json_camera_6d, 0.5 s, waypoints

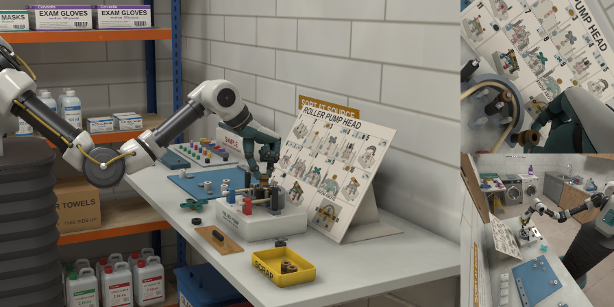R 81 47 1476, 13 99 7, 82 -14 55, 6, tips 15 31 124, 16 62 126, 6 44 66, -10 40 59, -21 40 53. Base. Camera 554, 0 -97 -24
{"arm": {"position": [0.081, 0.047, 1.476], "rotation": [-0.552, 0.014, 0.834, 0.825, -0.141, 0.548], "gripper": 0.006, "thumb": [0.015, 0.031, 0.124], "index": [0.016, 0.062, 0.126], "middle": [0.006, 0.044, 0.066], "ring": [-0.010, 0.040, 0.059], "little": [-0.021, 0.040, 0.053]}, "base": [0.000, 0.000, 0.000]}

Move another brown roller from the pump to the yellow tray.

{"arm": {"position": [0.084, 0.104, 1.342], "rotation": [-0.538, 0.008, 0.843, 0.835, -0.131, 0.534], "gripper": 0.000, "thumb": [0.016, 0.044, 0.120], "index": [0.018, 0.048, 0.121], "middle": [0.006, 0.045, 0.062], "ring": [-0.010, 0.041, 0.057], "little": [-0.021, 0.042, 0.051]}, "base": [0.000, 0.000, 0.000]}
